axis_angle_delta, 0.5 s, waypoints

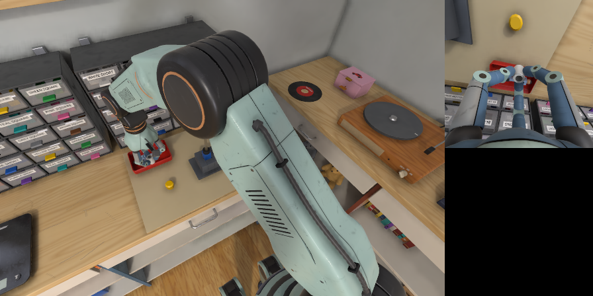R 524 194 114, 2 0 -100, 27 96 1, 16, tips 0 -16 146, 14 8 146, -13 8 147. Base. Head -28 52. Camera 41 175 693, 55 -29 -78, -47 -88 0

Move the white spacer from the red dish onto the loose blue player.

position: -16.2 -9.5 -0.2; rotation: -0.36 0.93 0.11 0.5; gripper: 0.1; thumb: 0.0 0.6 -0.3; index: -0.9 -0.5 -0.5; middle: 1.0 -0.6 -0.5
base: 0.0 0.0 0.0
